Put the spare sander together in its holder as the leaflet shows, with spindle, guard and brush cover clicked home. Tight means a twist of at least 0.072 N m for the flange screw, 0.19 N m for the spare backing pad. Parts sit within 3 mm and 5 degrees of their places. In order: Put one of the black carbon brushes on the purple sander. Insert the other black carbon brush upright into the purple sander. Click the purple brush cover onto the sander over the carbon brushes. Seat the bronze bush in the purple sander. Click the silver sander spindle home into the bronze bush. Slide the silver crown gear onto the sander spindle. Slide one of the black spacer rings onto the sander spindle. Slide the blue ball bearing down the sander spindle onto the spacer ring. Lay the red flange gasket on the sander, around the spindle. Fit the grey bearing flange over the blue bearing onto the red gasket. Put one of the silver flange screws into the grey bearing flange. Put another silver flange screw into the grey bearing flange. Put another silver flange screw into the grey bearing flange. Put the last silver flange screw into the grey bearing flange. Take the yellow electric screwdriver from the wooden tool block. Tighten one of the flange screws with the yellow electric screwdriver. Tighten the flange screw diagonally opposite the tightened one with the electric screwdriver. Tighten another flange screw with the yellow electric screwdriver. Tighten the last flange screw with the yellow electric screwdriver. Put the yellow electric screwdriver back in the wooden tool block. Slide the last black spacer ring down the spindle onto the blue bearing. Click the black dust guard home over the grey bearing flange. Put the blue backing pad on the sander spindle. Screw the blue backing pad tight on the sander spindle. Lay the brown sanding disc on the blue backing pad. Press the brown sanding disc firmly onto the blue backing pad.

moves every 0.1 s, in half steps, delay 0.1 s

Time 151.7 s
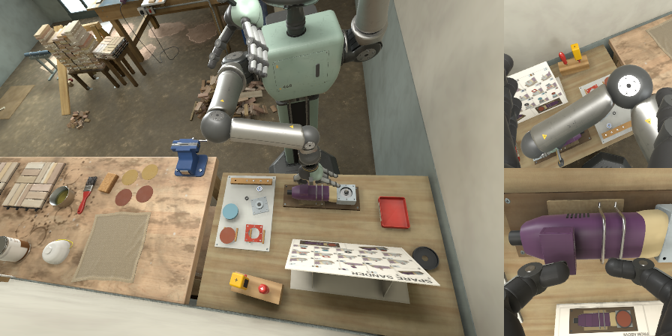C558 R506740364504600500600496494030t500475628i523598633m500523631r477603629e440640371 L467594378465561429417515553126t500576645i523426647m500426647r477426647e559575438

R384498525e391492533
R384502525501504501500
R384508525
R387516523500502500500i500504496
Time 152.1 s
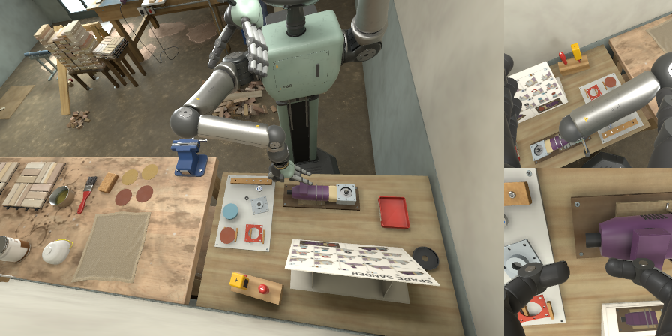C558 R484739369504600500600496492030t500475628i523598633m500523631r477603629e414639378 L467594378465561429417515553126t500576645i523426647m500426647r477426647e559575438

R389530524500502500500i500506494
R396542523501504501500
R414556519
R439564513499502501500i500504496
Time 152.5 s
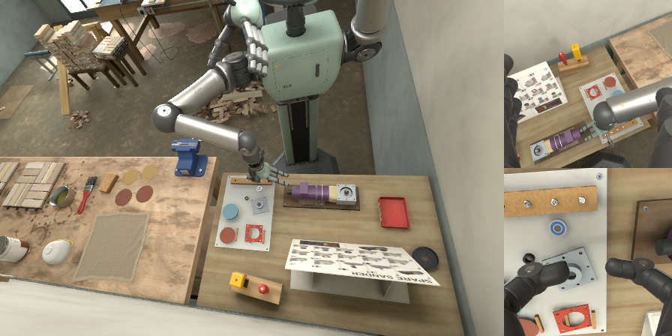C558 R459746373504600500599496490030t500475629i523599633m500523631r477603629e392645391 L466594378465561429417515553126t500576645i523426647m500426647r477426647e559575438

R464560509
R483548505
R494532503
R499520501
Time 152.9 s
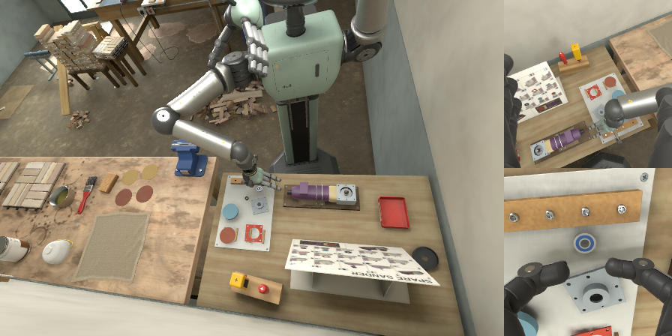C558 R450760375504600500599496489030t500475629i523598633m500523631r477603629e386653396 L467594378465561429417515553126t500576645i523426647m500426647r477426647e559575438

R503510503i500504496
R503502503
hold
hold
R501510501i500504496
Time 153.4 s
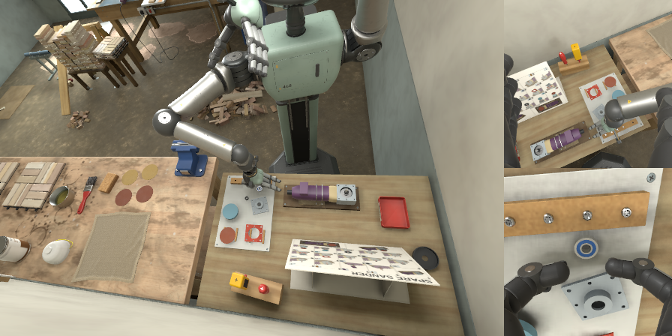C558 R450762375504600499599496489030t500475629i523598633m500523631r477603629e386655396 L467594378465561429417515553126t500576645i523426647m500426647r477426647e559575438

R501522501
R503528503
R503526503
R501522501i500504496
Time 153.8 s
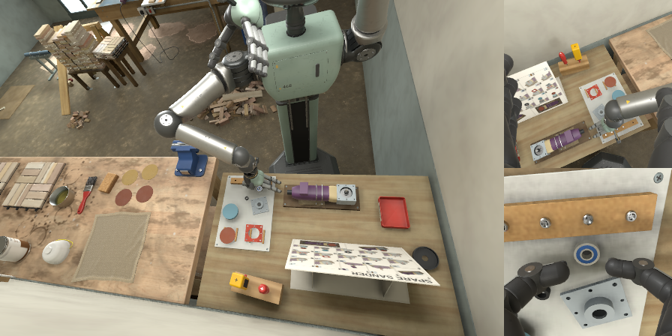C558 R450766375504600500599496489030t500475629i523598633m500523631r477603629e386657395 L467594378465561429417515553126t500576645i523426647m500426647r477426647e559575438

R500516503
R503508503500502500500
hold
Ri500504496
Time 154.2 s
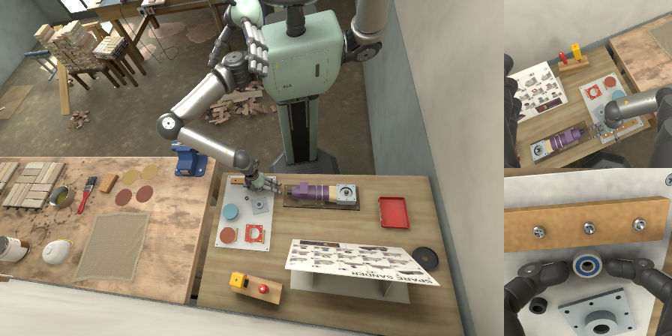C558 R450770375504600500599496488030t500475629i523598633m500523631r477603629e387659394 L467594378465561429417515553126t500576645i523426647m500426647r477426647e559575438

hold
Rt500502500i500505496m500498499
Rt500505500m500494499
hold
Ri500503497m500495500
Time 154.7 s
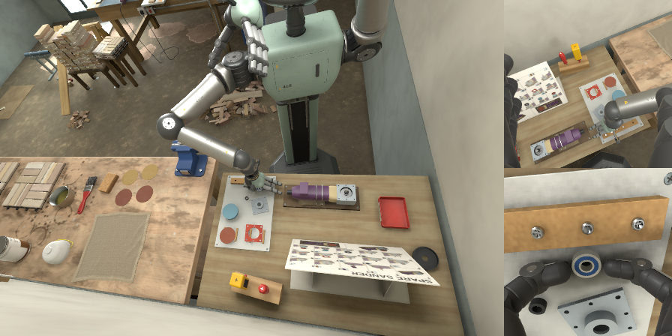C558 R450770375504600500599496488025t500477628i523600631m500520630r477603629e387659394 L467594378465561429417515553126t500576645i523426647m500426647r477426647e559575438

Rt500503500m500495500
Rt500498500m500498500
Rt500500499m500497498r500499501
Rt500501498i500500499m500496497r500495504
Rt500502499i500499501m500496498r500494505
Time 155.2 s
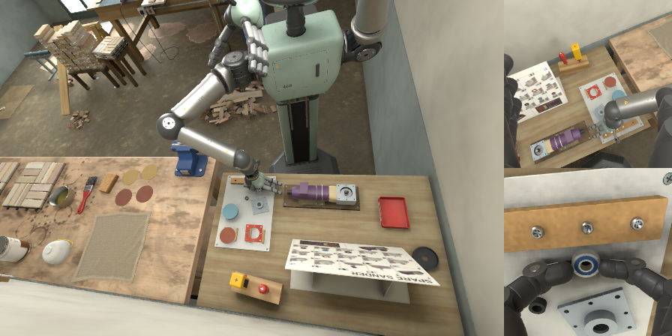C558 R450770375504600500599496488020t500478629i523599632m500516630r477603629e387659394 L467594378465561429417515553126t500576645i523426647m500426647r477426647e559575438

Rt500504499i500498502m500494498r500494505
Ri500498502r500494505
Rt500505498i500497502m500493497r500494505
Rt500506498i500496503m500491496r500493505
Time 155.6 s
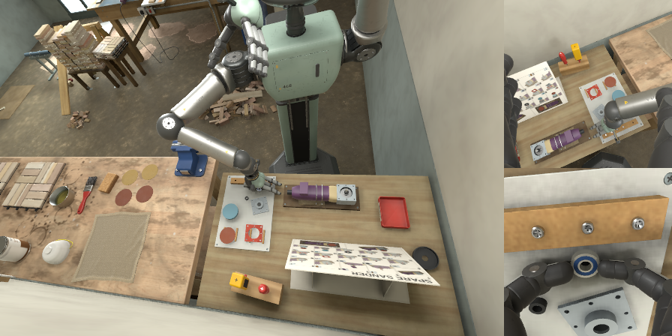C558 R450770375504600500599496488020t500479628i523597634m500516630r477597634e387659394 L467594378465561429417515553126t500576645i523426647m500426647r477426647e559575438

R501494501i500496503r500494504
R501472501i500498501m500490496e498480504
R507444502i500498501r500495503
R523414498r500495503
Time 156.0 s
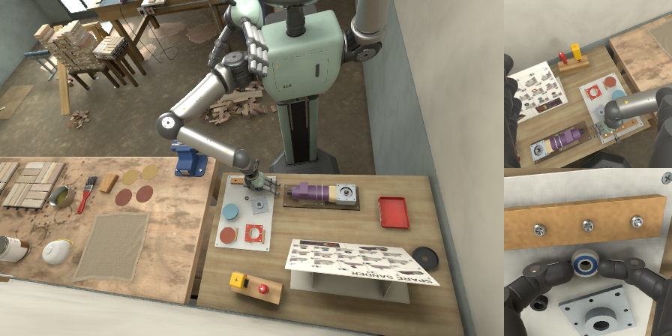C558 R450768375504600500599496488019t500479629i523590639m500516630r477589640e387658394 L467594378465561429417515553126t500576645i523426647m500426647r477426647e559575438

R541400494
R568404488500502500500t500507497i500503498r500496502e545444466
R590422485501504501500
R605446481
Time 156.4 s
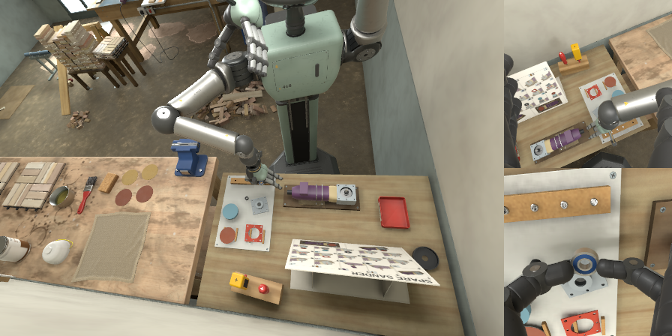C558 R458748373504600499599495487019t500479629i523585643m500515631r477584642e391647391 L466594378465561429417515553126t500576645i523426647m500426647r477426647e559575438

R615462480500502500500r500497501
R621474480500504500500e610482442
R620484479r500497501e612486450
R622492479499502499500r500497501e615494459
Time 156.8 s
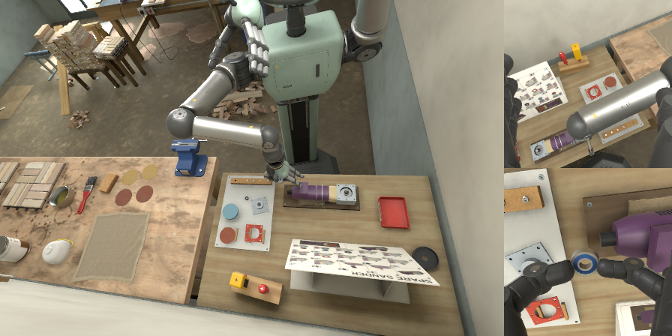C558 R482739369503600500599497485019t500479629i523586642m500515631r477581644e412641379 L467594377465561429416515553126t500576645i523426647m500426647r477426647e559575438

R622498482499504499500
R624502481
R621506480500502500500
R618508480500502500500
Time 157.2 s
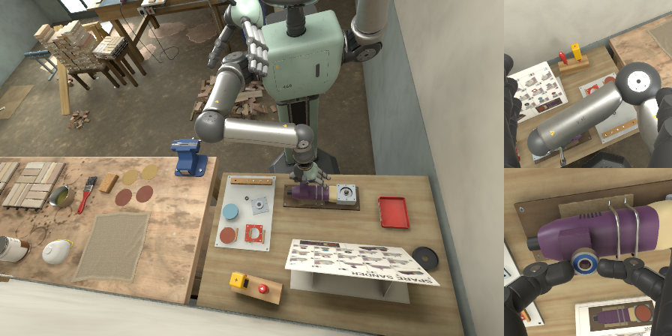C558 R509739364504600500598496483019t500479629i523586642m500515631r477578645e438641371 L467594378465561429416515553126t500576645i523426647m500426647r477426647e558575439

R620510479499502499500e619512502
R611512482e609514508
R600512484497502500500e601514515
R574514489
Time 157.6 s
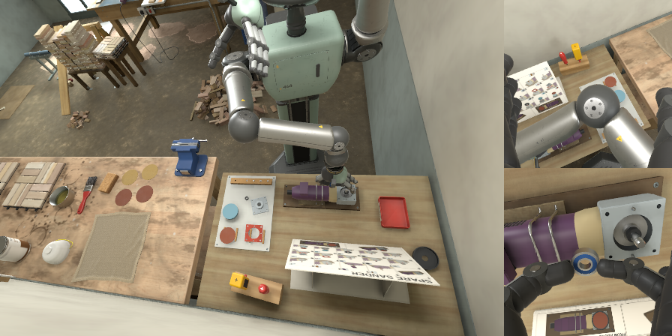C558 R534741360503600500598497481019t500479629i523586642m500515631r477578645e463644371 L467594378465561429416515553126t500576645i523426647m500426647r477426647e559575439

R547512492
R523506495
R507500499
hold
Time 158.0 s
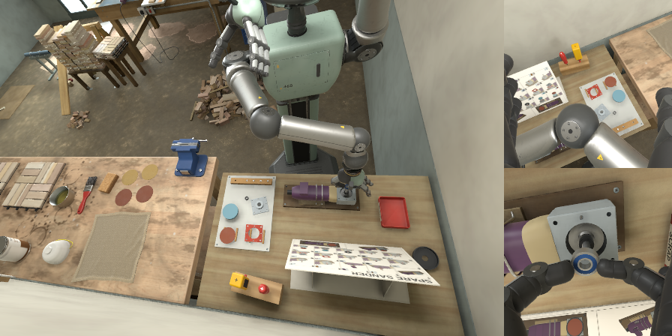C558 R546744358503600500598497481019t500479629i523586642m500515631r477578645e476647374 L467594378465561429416514553126t500576645i523426647m500426647r477426647e559575438

R497498503499500499500
hold
R500498503
hold
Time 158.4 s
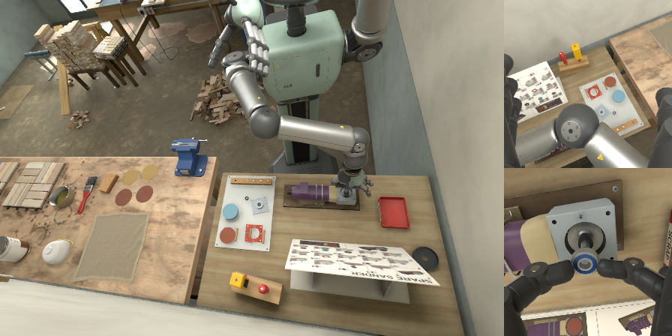C558 R546744358504600499598496481019t500479629i523586642m500515631r477578645e475647374 L467594378465561429417515553126t500576645i523426647m500426647r477426647e559575438

R501502501501500501500
R500508500503500503500
R500510500501500504500
R500510500501500504500
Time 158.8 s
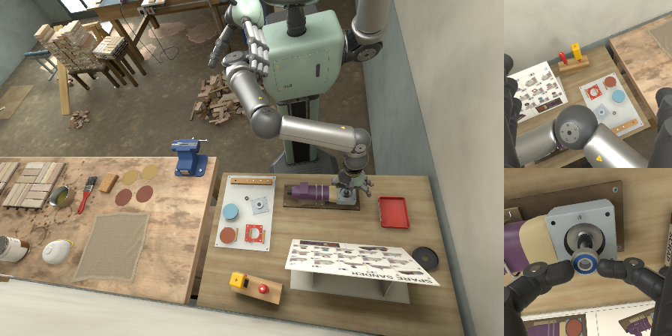C558 R546745357502600500598498481019t500479629i523586642m500515631r477578645e477648374 L467594378465561429416515553126t500576645i523426647m500426647r477426647e559575438

R499508501
R499504501
R499504501
R499504501
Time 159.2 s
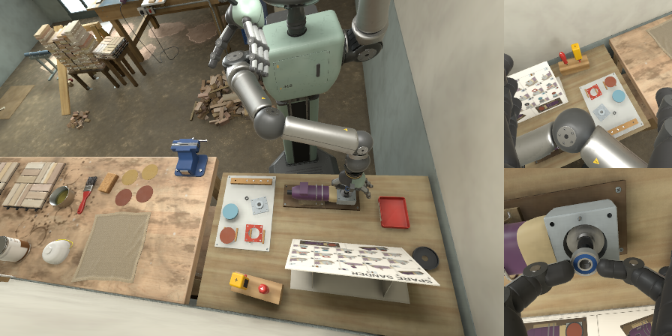C558 R546747357500600501598500481019t500479629i523586642m500515631r477578645e479649374 L467594378465561429416514553126t500576645i523426647m500426647r477426647e559575438

R500506503
R500506503
R500508503
R500508503
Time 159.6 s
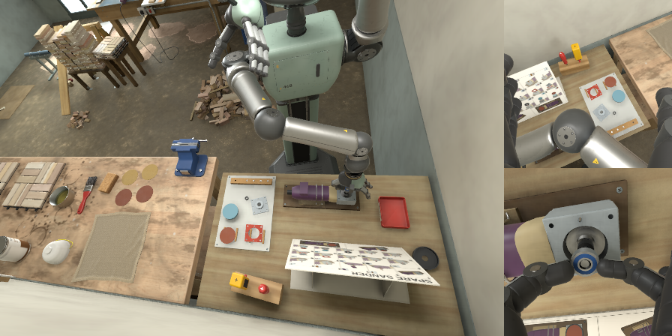C558 R546748357500600501598500480019t500479629i523586642m500515631r477578645e479650374 L467594378465561429416515553126t500576645i523426647m500426647r477426647e559575438

R500508503
R500508503
R500508503
R500508503
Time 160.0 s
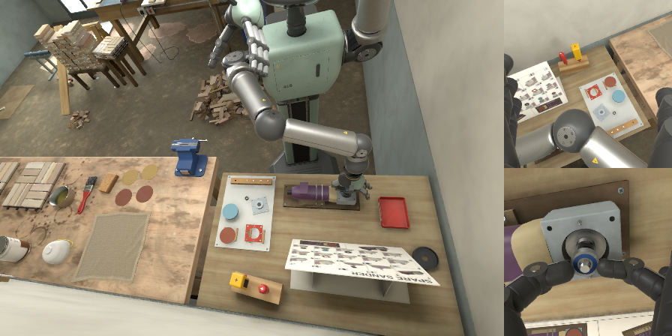C558 R546750357501600501598500480019t500479629i523586642m500515631r477578645e479651374 L467594378465561429416515553126t500576645i523426647m500426647r477426647e559575438

R500508503
R500508503
hold
hold
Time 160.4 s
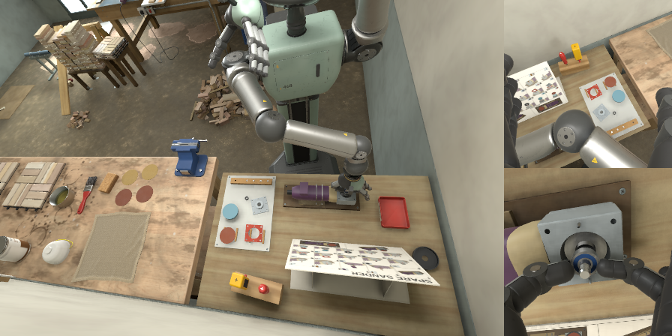C558 R546752357501600501598500480019t500479629i523586642m500515631r477578645e479652374 L467594378465561429416515553126t500576645i523426647m500426647r477426647e559575438

hold
Rt500504498i500502499m500495497
Rt500501500i500501500m500499500
Rt500499500m500501500
hold
R500500503t500498500m500502500
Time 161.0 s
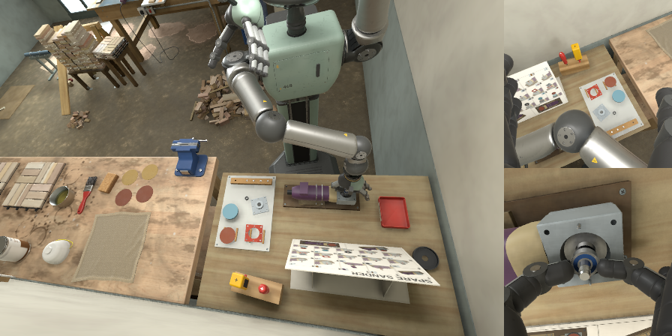C558 R546753357501600501598500481019t500479629i523586642m500515631r477578645e479653374 L467594378465561429416515553126t500576645i523426647m500426647r477426647e559575438

Rt500498500m500502500
Rt500496500i500507495m500506500r500511494
R499498501i500513491m500506500r500514492
Rt500498500i500510493r500518490
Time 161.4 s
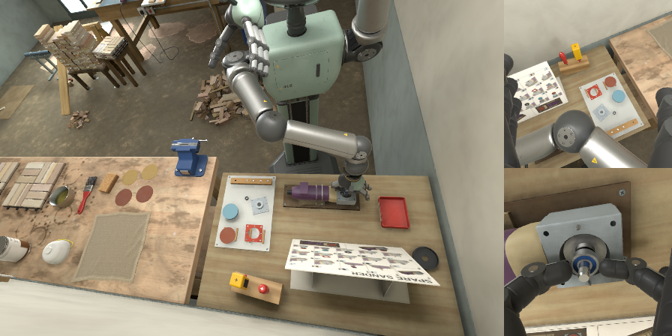C558 R546753357501600501598500481022t500477629i523585643m500517631r477578645e480653374 L467594378465561429416515553126t500576645i523426647m500426647r477426647e559575438

Ri500514489r500515490
Ri500508493r500511492
Ri500507494r500506495
R500490503r500503498
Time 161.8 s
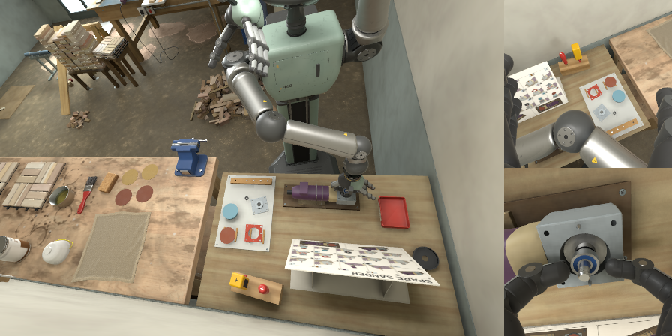C558 R546753357501600501598500481030t500475629i523598633m500522631r477598633e480653374 L467594378465561429416515553126t500576645i523426647m500426647r477426647e559575438

R500470503i500503498r500504496
R492458500500498500500
R475464493500494500500
R448476485503486500500
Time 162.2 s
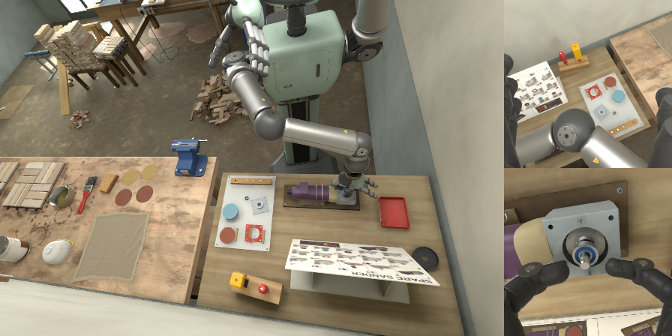C558 R545748357501600501598500481030t500475629i523603629m500523631r477601630e478650374 L467594378465561429416514553126t500576645i523426647m500426647r477426647e559575438

R419484474503474500500i500501499e435470486
R398490466503464500500
R392492466503456500500
R389496466504450502500
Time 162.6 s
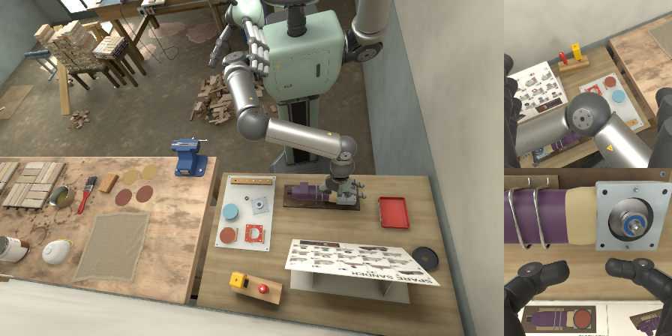C558 R530744352500600502600500499030t500475629i523601630m500523631r477602629e464644371 L467594378465561429417514553126t500576645i523426647m500426647r477426647e559575438

R391498468506448503500
R395498466506446503500
R399498468504444502500e449474507
R398500466503442503500e456472508
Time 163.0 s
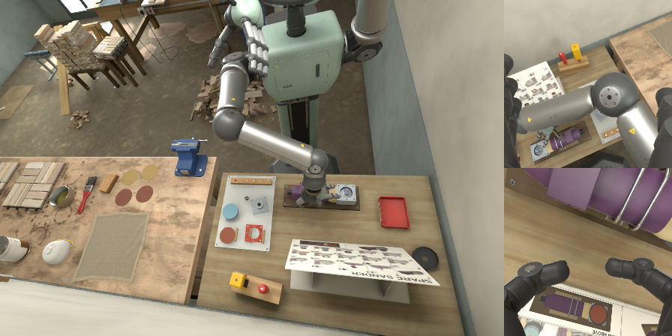C558 R508744345498600505594500533030t500475629i523601630m500523631r477602629e448639371 L467594378465561429417515553126t500576645i523426647m500426647r477426647e559575439

R396502468503442503500
R399504468504442504500e453500505
R396506468503442506500e446518504
R398508469501444504500e445522505
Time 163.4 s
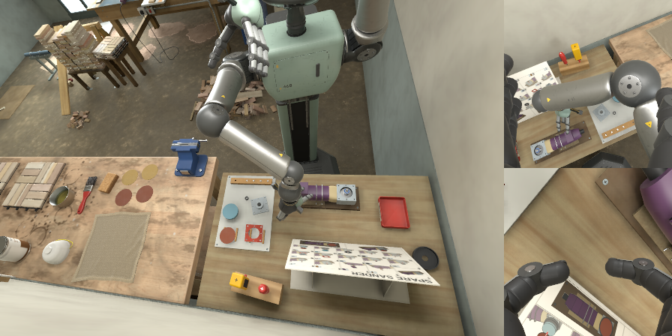C558 R483744336493600506568500574030t500475629i523601630m500523631r477602629e437635372 L467594378465561429417515553126t500576645i523426647m500426647r477426647e559575438

R396512468501446504500e449520507
R396516468501450504500e450522508
R398522469501452504500e453526508
R405530471498458504500e459538506
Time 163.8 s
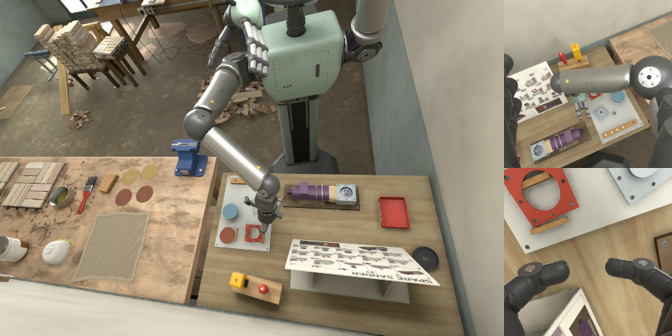C558 R460747328489599503533500594030t500475629i523601630m500523631r477602629e424639374 L467594378465561429417515553126t500576645i523426647m500426647r477426647e559575438

R429538479498470504500e469538504
R452538487500480503500e486534499
R478530494499488501500e497524497
R494520500499492501500e500520497
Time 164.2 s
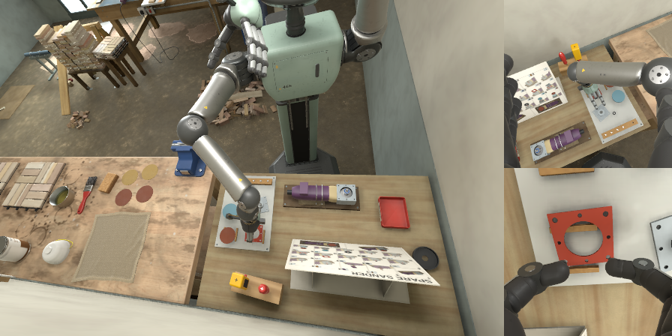C558 R443755323487599501510501600030t500475629i523601630m500523631r477602629e417647375 L466594378465561429417515553126t500576645i523426647m500426647r477426647e559575438

R501506501
hold
hold
hold
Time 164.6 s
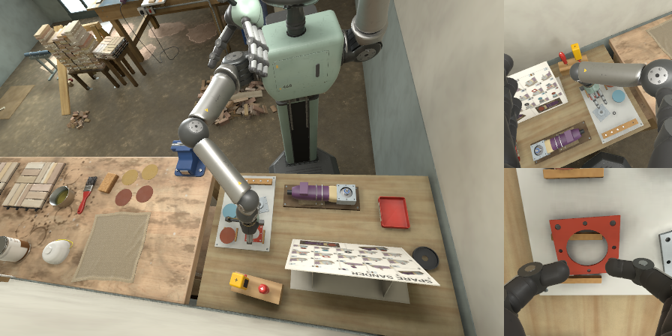C558 R442758322486599500506501600030t500475629i523601630m500523631r477602629e416649375 L467594378465561429417515553126t500576645i523426647m500426647r477426647e559575438

Rt500499501i500501499m500502501
Rt500490510i500495504m500511509
Rt500472517i500484510m500530516
Rt500457515i500481512m500544514
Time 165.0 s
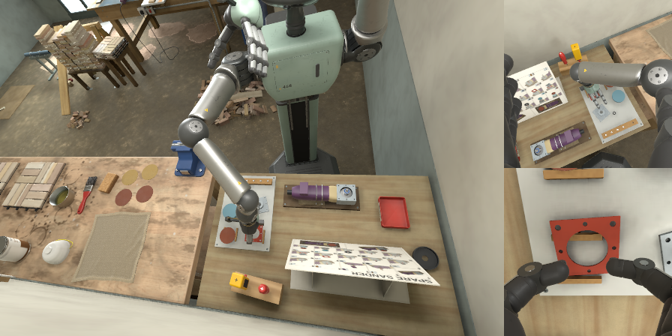C558 R442758322486599500506501600034t500473631i523600632m500525633r477602629e416649375 L467594378465561429417515553126t500576645i523426647m500426647r477426647e559575438

Rt500462509i500481511m500540507
Rt500475501i500486506
Rt500486498i500491504m500510499
Rt500493498
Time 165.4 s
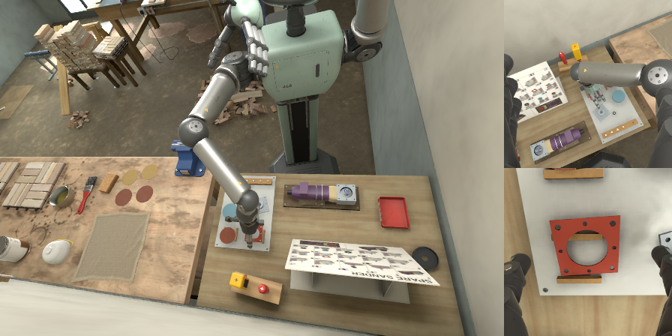C558 R442758322486599500506501600122t500431647i523579645m500571647r477602629e416649375 L467594378465561429417515553126t500576645i523426647m500426647r477426647e559575438

hold
R501500504t500502499i500496500m500497500
R501502501t500507500i500493501m500494500
R501506501t500510500i500490500m500491500
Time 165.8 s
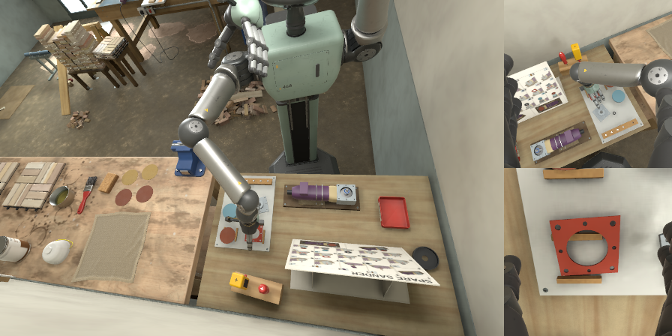C558 R442759322486599500506501600126t500426645i523573647m500573647r477602629e416649375 L467594378465561429417515553126t500576645i523426647m500426647r477426647e559575438

R501506501t500511500i500489500m500490500
R503508503t500509499i500489499m500490499
R504510502t500507499i500490499m500490499
R503510500t500506500i500496500m500491500
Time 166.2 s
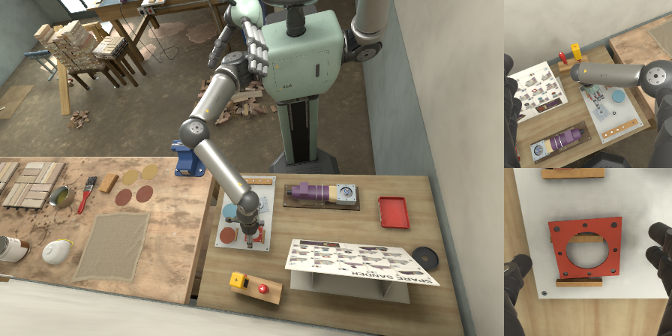C558 R442760322486599500506501600109t500436646i523562647m500563647r477602629e417650375 L467594378465561429417515553126t500576645i523426647m500426647r477426647e559575438

R501510501t500505500i500496500m500496500
R503510503t500502500
R503510503t500499500i500494500m500496500r500498502
R501508501i500498500m500498500r500501500e501520499
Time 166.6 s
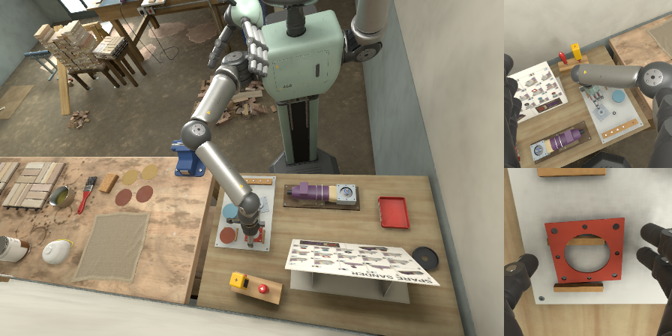C558 R442763322486599500506501600093t500443645i523554646m500554647r477602629e417652375 L467594378465561429417515553126t500576645i523426647m500426647r477426647e559575438

R501508501t500502500e501522499
R503508503t500502500i500499500m500499500e501518499
R501504501500500500500t500506500i500496500m500496500r500497503
R501506504t500503500i500501500m500501500r500499500
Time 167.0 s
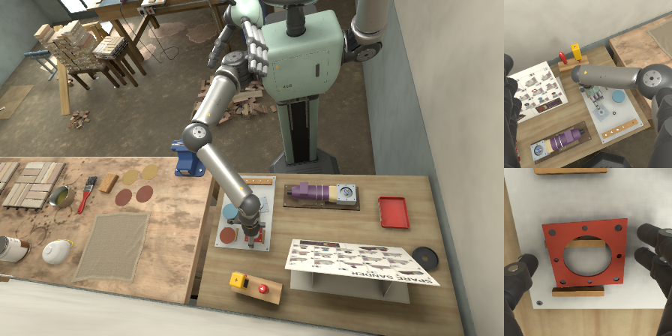C558 R443765322486599500506501600092t500442645i523552646m500552647r477603629e417655374 L467594378465561429417515553126t500576645i523426647m500426647r477426647e559575438

R503502503t500503500i500501500m500501500
R501502501
R501502501r500504496
Rr500504496
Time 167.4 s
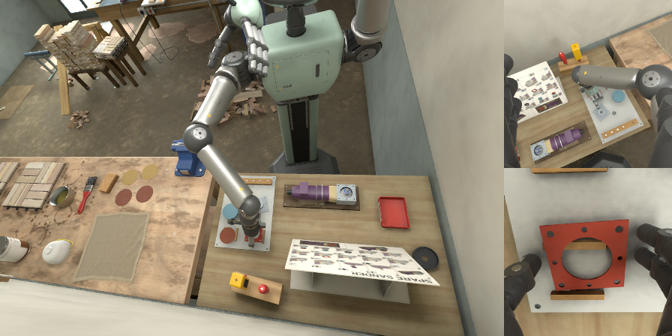C558 R443767322486599500506501600088t500446645i523551647m500551647r477599632e417656374 L467594378465561429417515553126t500576645i523426647m500426647r477426647e559575438

Rr500504496
Rr500504496
Rm500501500r500504496
Rr500504496
Rt500503499i500497500m500497500
Rt500505499i500495500m500495500
Rt500505500i500495500
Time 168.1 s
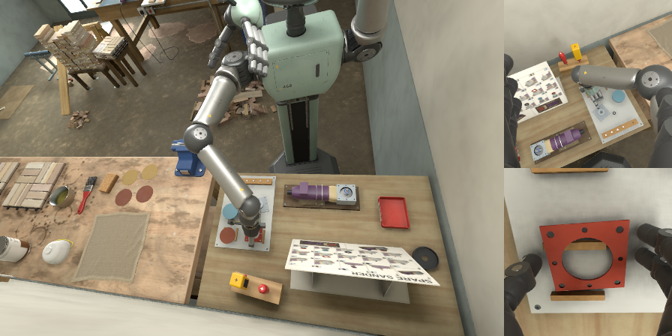C558 R443767322486599500506501600087t500447645i523551646m500552646r477598633e418656374 L467594378465561429417515553126t500576645i523426647m500426647r477426647e559575438

Ri500495500m500494500
Rt500502500i500495500m500494500
Rt500502500i500495500
Rt500502500i500495500m500494501
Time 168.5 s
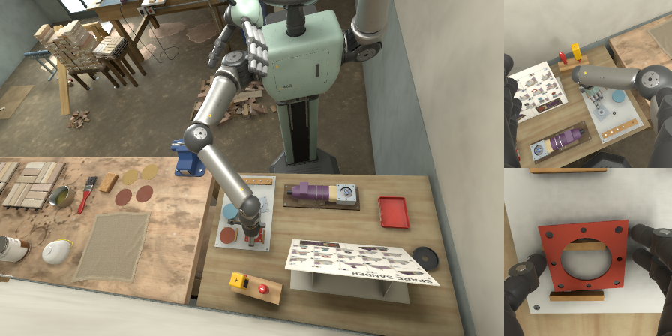C558 R443767322486599500506500600081t500451645i523546646m500549646r477598633e418656374 L467594378465561429417515553126t500576645i523426647m500426647r477426647e559575438

Rt500503500i500495500m500494501
Rt500499500i500500501
Ri500501500
Rm500495500
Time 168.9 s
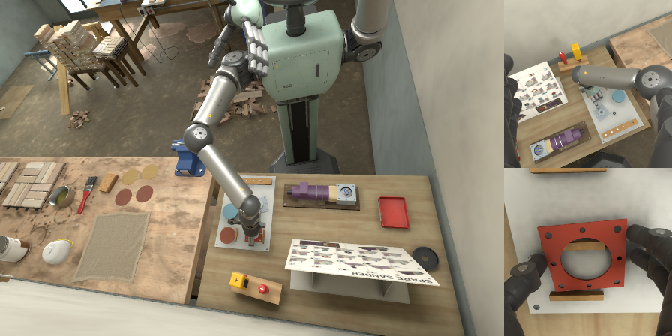C558 R443767322486599500506500600078t500452645i523542647m500547646r477598633e418656374 L467594378465561429417515553126t500576645i523426647m500426647r477426647e559575438

Rm500495500
hold
Rm500495500
hold
Rm500494500
hold
hold
Rm500495501
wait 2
Rm500495500
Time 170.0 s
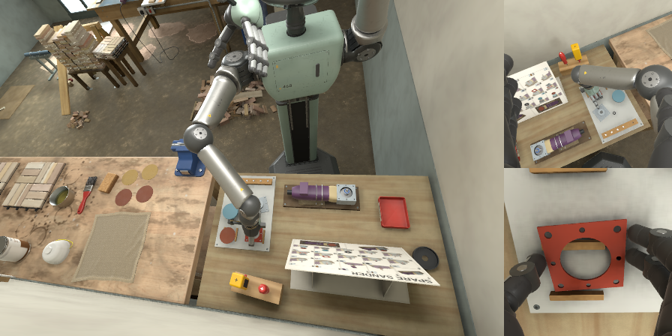C558 R443767322486599501506500600074t500451645i523544647m500543647r477598633e418656374 L467594378465561429417515553126t500576645i523426647m500426647r477426647e559575438

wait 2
Rt500503500i500498500m500499500r500504496
Rt500507500i500496500m500496500r500502498
Rt500508500i500495500r500499501
Rm500494500r500497503
Ri500495500r500496503
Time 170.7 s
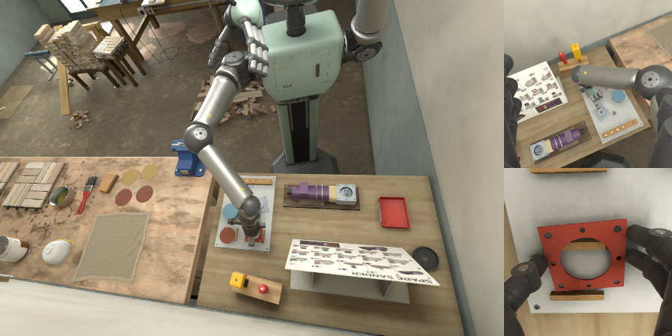C558 R443767322486599500506500600072t500453645i523542647m500542646r477597634e418656374 L467594378465561429417515553126t500576645i523426647m500426647r477426647e559575438

Rm500493500r500496503
Rr500497502
R503490503r500497502
R506468503
R521444508499500499500t500507500r500497502
R550428519500502497500t500507500i500496500m500496500r500497502
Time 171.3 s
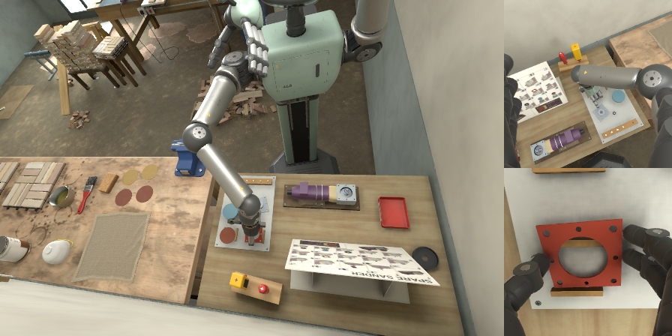C558 R443764322486599500506501600065t500456645i523539647m500538646r477591638e417654375 L467594377465561429417515553126t500576645i523426647m500426647r477426647e559575438

R574426527500502497500t500506500i500495500m500496500r500497502
R578440526t500502500i500498500m500498500r500513490
R545472516t500503500i500496500m500495500
Rt500505500i500495500m500495500
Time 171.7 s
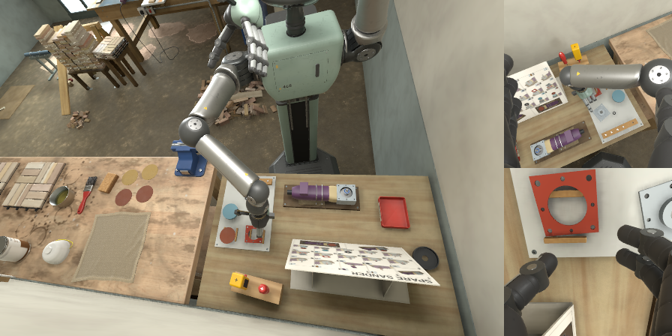C558 R456750326488599499507501600055t500462645i523535647m500534646r477590639e418647375 L467594378465561429417515553126t500576645i523426647m500426647r477426647e559575438

hold
Rt500505500i500495500m500495500
Rt500505500i500495500m500495500
Rt500505500i500495500m500495500
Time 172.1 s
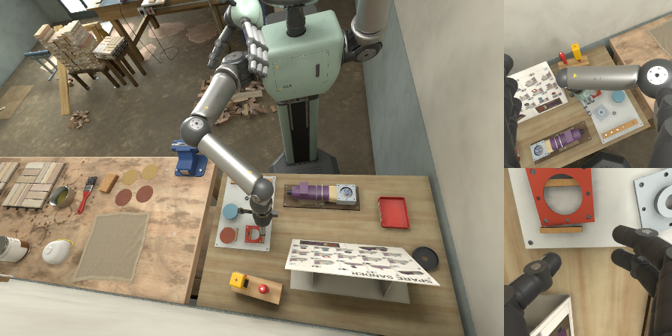C558 R457749327488599500507501600046t500466645i523530647m500529647r477602630e419647374 L466594377465561429417515553126t500576645i523426647m500426647r477426647e559575438

Rt500505500i500495500m500495500
Rt500505500i500495500m500495500
Rt500505500i500495500m500495500
Rt500505500i500495500m500495500
